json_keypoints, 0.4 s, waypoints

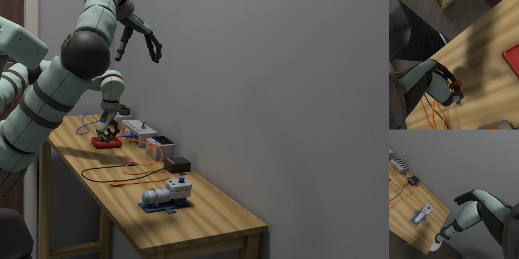R 456 -100 428, 0 0 -100, 100 0 0, 81, tips 13 -10 103, 18 89 104, 3 90 105. L 556 299 80, 56 13 -82, 79 21 58, 4, tips 15 -26 90, 15 -48 92, 6 -38 53. Base. Camera -43 -1273 614, 49 83 -27, 87 -48 9
{"right": {"points": [456.6, -99.5, 547.9, 406.1, -99.9, 428.0, 506.7, -100.0, 427.8], "thumb": [12.6, -10.3, 103.3], "index": [17.8, 89.0, 104.3], "middle": [3.4, 89.6, 105.3]}, "left": {"points": [488.1, 284.0, 177.4, 565.2, 301.9, 86.4, 546.4, 296.9, 72.6], "thumb": [15.0, -26.2, 90.2], "index": [15.5, -47.7, 91.8], "middle": [5.5, -37.7, 52.5]}, "base": [0.0, 0.0, 0.000]}

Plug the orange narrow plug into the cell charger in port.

{"right": {"points": [456.7, -99.4, 547.8, 406.2, -99.6, 427.9, 506.8, -99.7, 427.8]}, "left": {"points": [505.5, 305.5, 164.9, 592.8, 296.5, 82.5, 580.1, 306.1, 70.4], "thumb": [15.9, -36.7, 85.7], "index": [17.5, -37.2, 85.3], "middle": [5.5, -37.4, 52.7]}, "base": [0.0, -0.1, 0.000]}
